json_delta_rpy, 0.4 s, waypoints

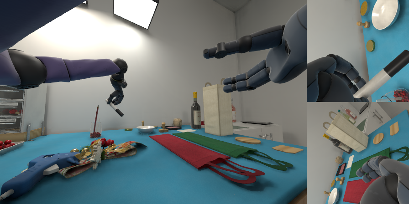R 503 -19 224, 47 88 -7, 79 -45 -40, 83, tips 17 -11 104, 26 92 107, 7 92 107. L 698 454 189, -18 61 -77, -98 -13 13, 13, tips 17 -25 105, 26 -53 106, 7 -53 106. Camera 271 33 146, 92 37 8, 38 -93 0

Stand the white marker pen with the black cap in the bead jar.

{"right": {"position": {"x": 0.4, "y": -0.1, "z": -0.4}}, "left": {"position": {"x": 4.9, "y": 50.0, "z": 29.4}, "rotation": {"roll": 26.0, "pitch": 1.2, "yaw": 10.7}, "grip": 0.00, "thumb": {"thumb_x": 1.9, "thumb_y": -16.3, "thumb_z": -4.9}, "index": {"index_x": 0.0, "index_y": 11.1, "index_z": -4.9}, "middle": {"middle_x": 0.0, "middle_y": 6.1, "middle_z": -1.9}}}
